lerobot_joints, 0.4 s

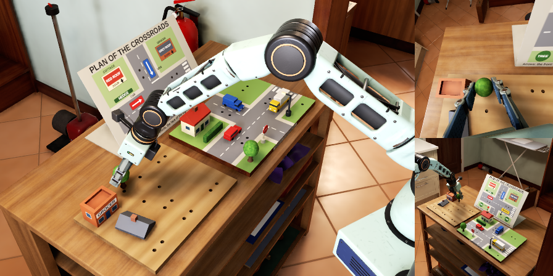R joints -36 53 6 78 -8 22 3, 590 463 87, 35 31 -89, 66 -75 0, 43. Torso joints 436. Camera -303 675 985, 66 -35 -66, -48 -88 -2
{"j1.pos": -35.5, "j2.pos": 53.4, "j3.pos": 5.9, "j4.pos": 77.6, "j5.pos": -8.2, "j6.pos": 21.6, "j7.pos": 3.3, "grip.pos": 31, "t1.pos": 435.6}

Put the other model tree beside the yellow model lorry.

{"j1.pos": -35.4, "j2.pos": 47.7, "j3.pos": 4.8, "j4.pos": 80.2, "j5.pos": -7.5, "j6.pos": 24.5, "j7.pos": 5.2, "grip.pos": 24, "t1.pos": 435.6}
